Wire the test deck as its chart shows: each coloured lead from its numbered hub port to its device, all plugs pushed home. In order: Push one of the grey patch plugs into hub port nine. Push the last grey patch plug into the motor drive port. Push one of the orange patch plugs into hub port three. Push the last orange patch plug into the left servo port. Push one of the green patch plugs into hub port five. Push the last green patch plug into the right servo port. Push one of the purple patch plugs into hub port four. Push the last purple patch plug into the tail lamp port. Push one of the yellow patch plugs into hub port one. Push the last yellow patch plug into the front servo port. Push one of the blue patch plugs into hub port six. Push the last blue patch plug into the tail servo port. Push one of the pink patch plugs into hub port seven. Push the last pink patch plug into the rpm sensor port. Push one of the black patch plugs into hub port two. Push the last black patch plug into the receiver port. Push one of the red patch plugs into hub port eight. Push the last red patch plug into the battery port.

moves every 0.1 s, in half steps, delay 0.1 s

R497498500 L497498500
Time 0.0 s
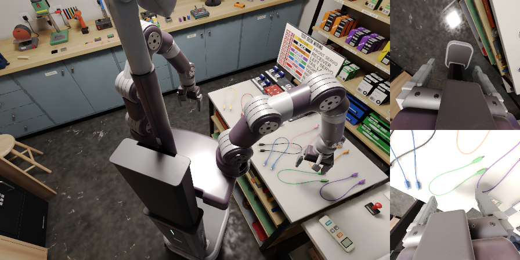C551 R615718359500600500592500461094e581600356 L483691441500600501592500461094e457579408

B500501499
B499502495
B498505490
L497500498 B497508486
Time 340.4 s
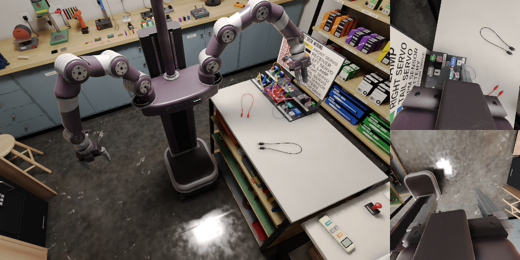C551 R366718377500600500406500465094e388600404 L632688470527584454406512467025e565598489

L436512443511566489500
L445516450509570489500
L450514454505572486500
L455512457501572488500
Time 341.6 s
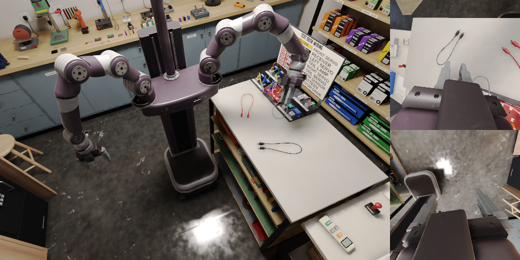C551 R366718377500600500406500465094e388600404 L604695442474581447469545584025e568603477

L473508476471564488500
L474508475469562488500
L474510475464562488500
L474510475463562486500
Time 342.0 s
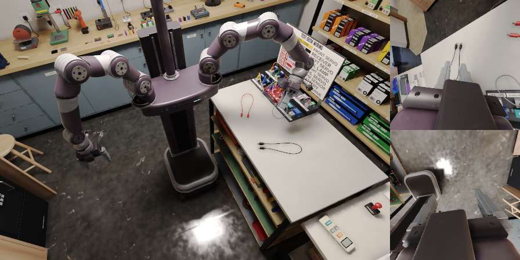C551 R366718377500600500406500465094e388600404 L599698436456573448514563577025e573609473

L473510476463560486500
L473510476461558488500
L476510476459556488500
L476512476457554487500
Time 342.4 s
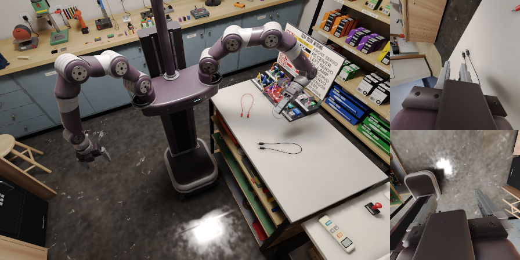C551 R366718377500600500406500465094e388600404 L593700431440565453549576542025e577617468

L474514478457552487500
L473514476454552487500
L473514476453552486500
L474518475453550486500
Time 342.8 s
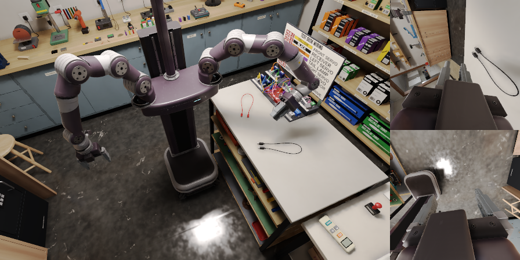C551 R366718377500600500406500465094e388600404 L588703425428557460565576492025e579625462

L474520475453550486500
L473524476451548488500
L473528476451548488500
L474534478450548487500
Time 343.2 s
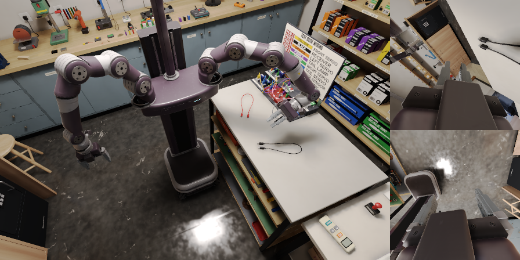C551 R366718377500600500406500465094e388600404 L582709419421553470559557444025e580633455

L476540479450546487500
L479550484450546487500
L486560489450544487500
L491568495453540489500
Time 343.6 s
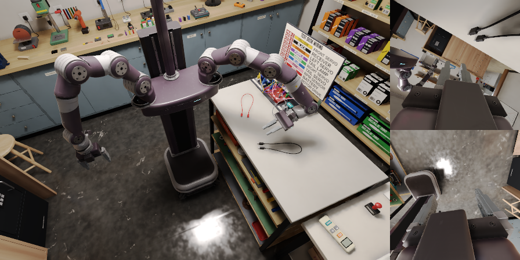C551 R366718377500600500406500465094e388600404 L578719414417552480536524410025e579643449

L496570499463532492500
L499564502476522494500
L499548502488510496500
L499530502
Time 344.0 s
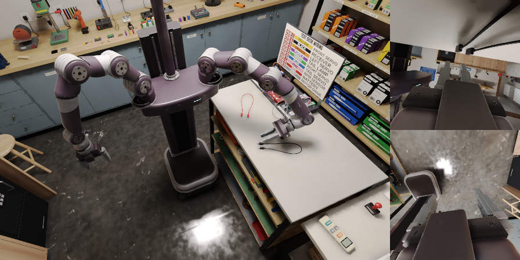C551 R366718377500600500406500465094e388600404 L577733414416553486516501401025e579658446

hold
hold
hold
hold
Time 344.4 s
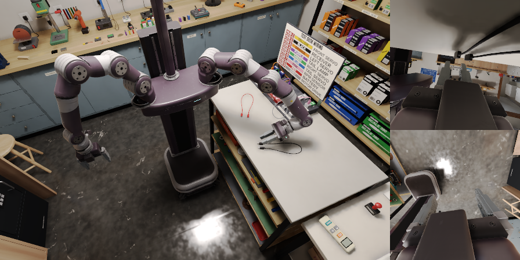C551 R366718377500600500406500465094e388600404 L577735414417553486516500401025e579662446

hold
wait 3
L500500503500500500497
L504502501
L504506501
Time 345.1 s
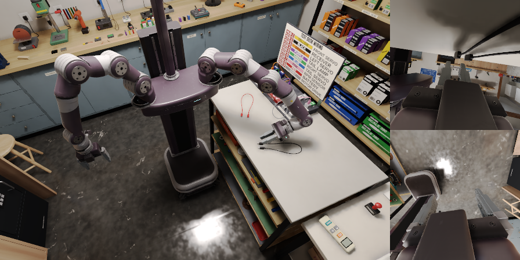C551 R366718377500600500406500465094e388600404 L578736414417553486516500401022e579662446

L502510501
L500510500
L499510502
L499510502
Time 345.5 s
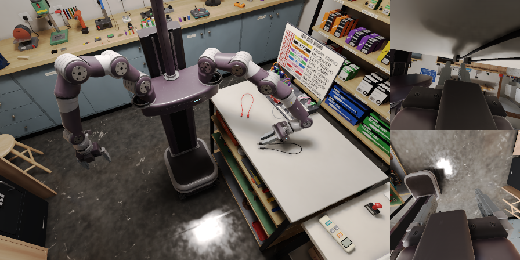C551 R366718377500600500406500465094e388600404 L578738414417553486516500401022e579665446

L499510502
L499510502
L499510502
L499510502
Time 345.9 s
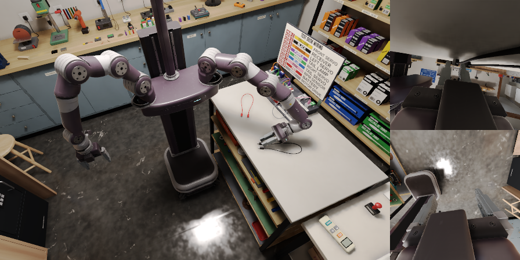C551 R366718377500600500406500465094e388600404 L578740414417553486516500401022e578668446

L499510502
L499510502
L499498502
hold
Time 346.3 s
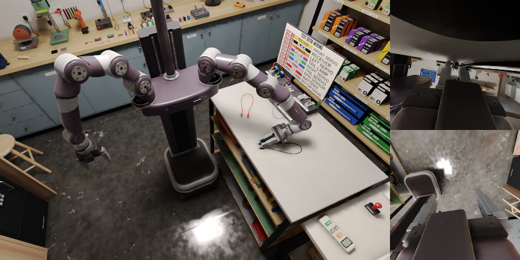C551 R366718377500600500406500465094e388600404 L578742414416553486516499401022e578670446

hold
hold
hold
hold
L499498502500500500478
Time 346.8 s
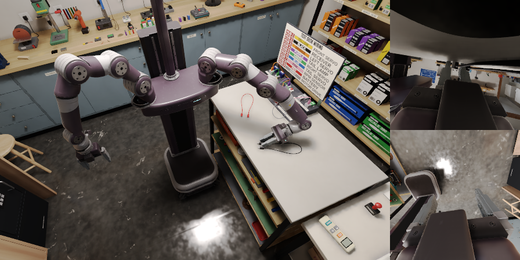C551 R366718377500600500406500465094e388600404 L578742414417553486516500401022e578669446

L497498500
L494498501
hold
hold
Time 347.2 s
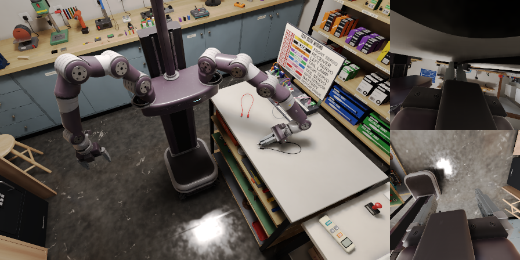C551 R366718377500600500406500465094e388600404 L577742414416553486516500401008e578669446

hold
L500494503
L499474502
L501446498500496500500
L511416489500488500500
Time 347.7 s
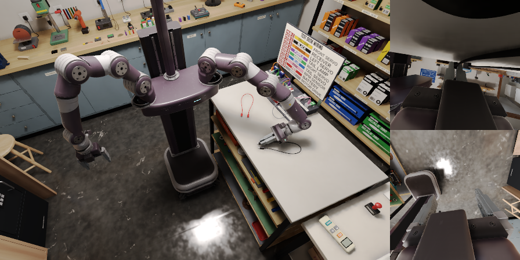C551 R366718377500600500406500465094e388600404 L577740414417553486517500401008e578666446

L524394478498480499500
L537388468496472499500
L547392458496466502500
L555398452495460504500
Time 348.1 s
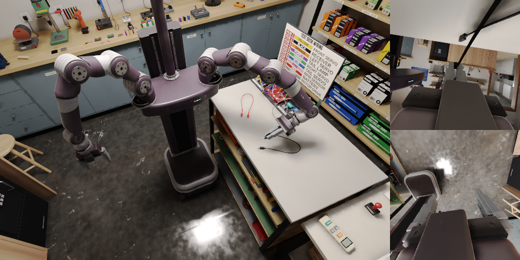C551 R366718377500600500406500465094e388600404 L582719409420554473531498405008e579647448

L559400447494456505500
L560404445494454508500
L560406445493452510500
L560408448492448514500
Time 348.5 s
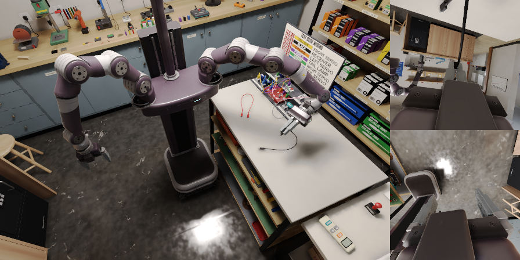C551 R366718377500600500406500465094e388600404 L594698398431551448558497419008e580636451

L557408453492448517500
L555406454491446521500
L550408458489446524500
L545408461488446529500
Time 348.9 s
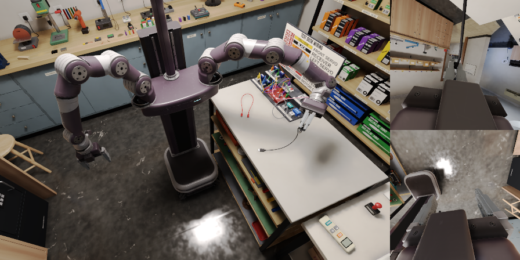C551 R366718377500600500406500465094e388600404 L607679387450540423584502446008e578627454

L541408466487446533500
L535410474486446537500
L530408480485448539500
L521410489485450542500
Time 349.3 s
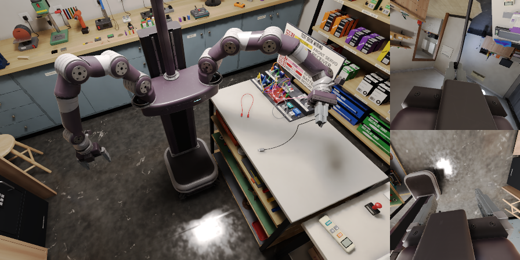C551 R366718377500600500406500465094e388600404 L616659380477522405596520481008e573615457

L515412497483450545500
L509418512482452547500
L503426525482454547500
L497438540481456548500
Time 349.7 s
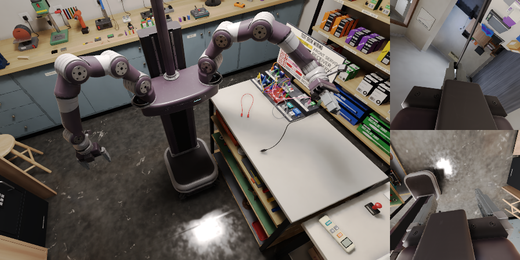C551 R366718377500600500406500465094e388600404 L619641379509507401585551511008e561601459

L490452553478456549500
L487466563478456549500
L487478563479462547500
L491490541485476529500
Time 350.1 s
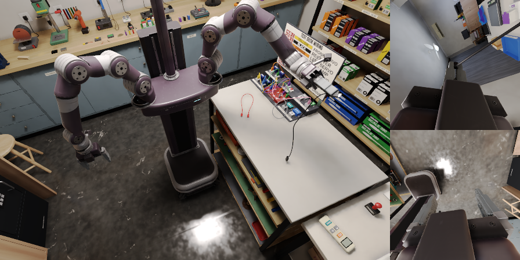C551 R366718377500600500406500465094e388600404 L617631390540499408555580524008e545589465

L497496513495492509500
L503500500
hold
hold
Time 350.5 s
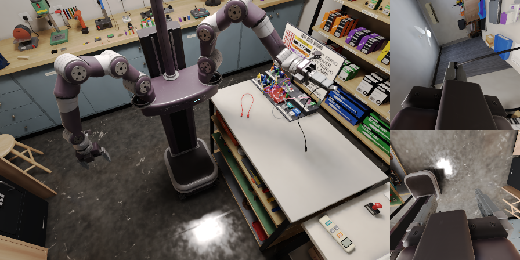C551 R366718377500600500406500465094e388600404 L616629395550499413542588523008e540586467

hold
hold
L493496532487482520500
L487496563475466542500e446472521
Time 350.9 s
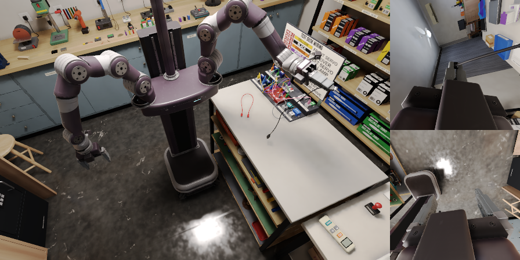C551 R366718377500600500406500465094e388600404 L616629395550499413542588523008e540586467

L480498575472460549500
L480504575472460549500
L482514572472458549500
L485520572471458548500
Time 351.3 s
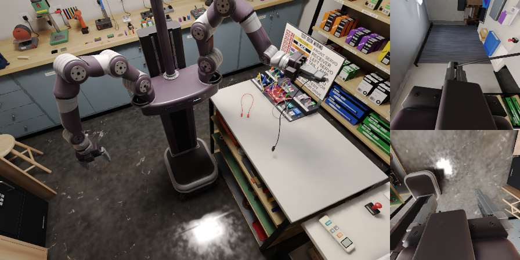C551 R366718377500600500406500465094e388600403 L612629409570503429506599510008e527581472

L487532569469458547500
L490542565469460547500
L494552556469458547500
L501562548469458544500
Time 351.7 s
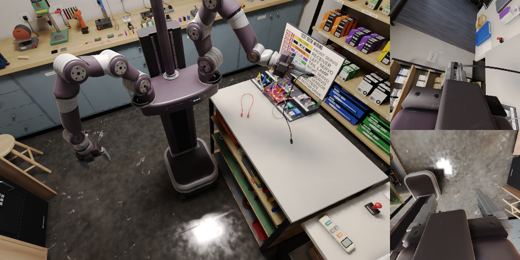C551 R366718377500600500406500465094e388600403 L608636423585516450473595484008e518578477

L506568545469458544500
L509570547467456543500
L510566556467454543500
L511564564468452541500
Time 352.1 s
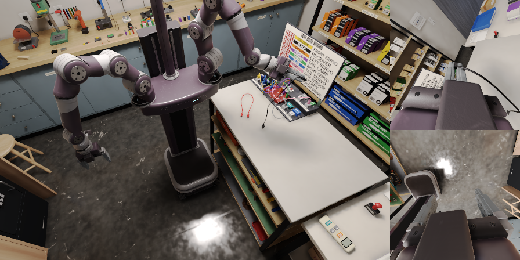C551 R366718377500600500406500465094e388600403 L609650432590534471456575450008e520578475

L512560570468452538500
L514558574469452537500
L514558577469452537500
L515558582469450534500
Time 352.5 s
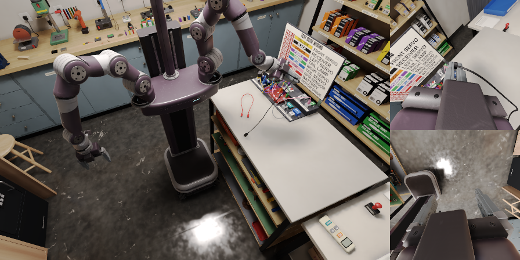C551 R366718377500600500406500465094e388600403 L611663447583554490461546420008e524579473

L514558587471450531500
L514558589474450530500
L515558592475450529500
L517560596475450526500
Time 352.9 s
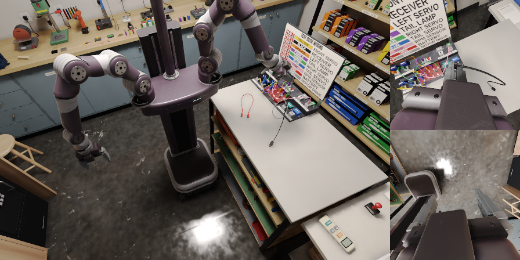C551 R366718377500600500406500465094e388600403 L614675464569572504485519403008e532580474

L517562599477452523500
L517564602481454521500
L519568600485460516500
L520570599489468514500
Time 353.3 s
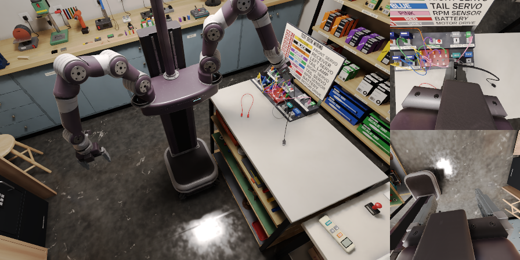C551 R366718377500600500406500465094e388600403 L617689485552584511519501402008e547584479

L521574597493478510500
L522578593498488506500
L518584582
L514586567502498501500
